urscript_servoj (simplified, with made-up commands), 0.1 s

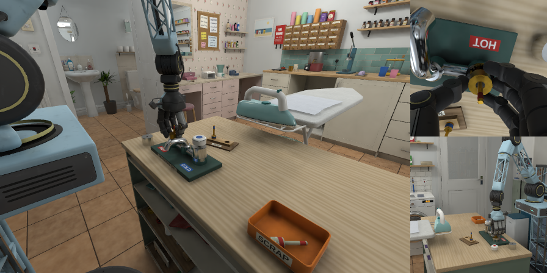R joints -12 30 14 129 -17 22 -55, 511 198 79, 0 1 -100, -8 100 1, 34, tips 0 -27 175, 30 16 176, 0 30 179, -30 17 176. Torso joints 477. Camera 130 -455 386, 59 70 -40, 76 -65 -1
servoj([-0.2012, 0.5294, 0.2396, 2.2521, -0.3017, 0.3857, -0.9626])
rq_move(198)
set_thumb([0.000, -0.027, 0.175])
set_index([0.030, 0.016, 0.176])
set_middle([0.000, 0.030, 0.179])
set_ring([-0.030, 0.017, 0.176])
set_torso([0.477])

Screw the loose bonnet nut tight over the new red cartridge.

servoj([-0.3219, 0.5210, 0.1083, 2.2488, -0.1421, 0.3797, -0.5945])
rq_move(224)
set_thumb([0.000, -0.013, 0.170])
set_index([0.030, 0.016, 0.175])
set_middle([0.000, 0.015, 0.175])
